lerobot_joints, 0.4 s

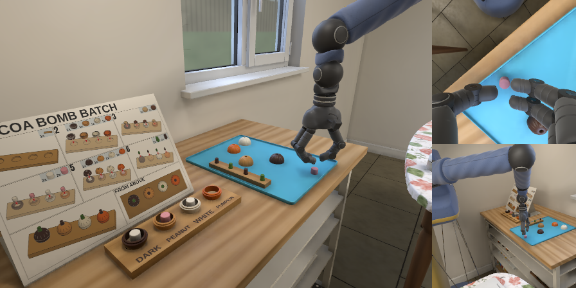R joints 100 44 -124 121 -64 -7 103, 612 -243 51, 0 -1 -100, 50 87 -1, 18, tips 0 -21 159, 15 19 160, -15 19 160. Torso joints 768. Base. Camera 173 450 415, 76 -54 -37, -58 -81 -1
{"j1.pos": 99.9, "j2.pos": 43.6, "j3.pos": -123.7, "j4.pos": 120.7, "j5.pos": -63.7, "j6.pos": -7.4, "j7.pos": 103.2, "grip.pos": 12, "thumb_x.pos": 0.0, "thumb_y.pos": -20.8, "thumb_z.pos": 158.6, "index_x.pos": 15.2, "index_y.pos": 19.3, "index_z.pos": 159.8, "middle_x.pos": -15.2, "middle_y.pos": 19.2, "middle_z.pos": 159.8, "t1.pos": 768.1, "forward.pos": 0.0, "left.pos": 0.0, "turn_left.pos": 0.0}

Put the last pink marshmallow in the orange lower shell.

{"j1.pos": 97.8, "j2.pos": 43.4, "j3.pos": -123.9, "j4.pos": 119.5, "j5.pos": -62.6, "j6.pos": -9.0, "j7.pos": 102.2, "grip.pos": 12, "thumb_x.pos": 0.0, "thumb_y.pos": -20.4, "thumb_z.pos": 158.6, "index_x.pos": 15.2, "index_y.pos": 19.4, "index_z.pos": 159.7, "middle_x.pos": -15.2, "middle_y.pos": 18.6, "middle_z.pos": 159.7, "t1.pos": 768.1, "forward.pos": 0.0, "left.pos": -0.1, "turn_left.pos": 0.0}
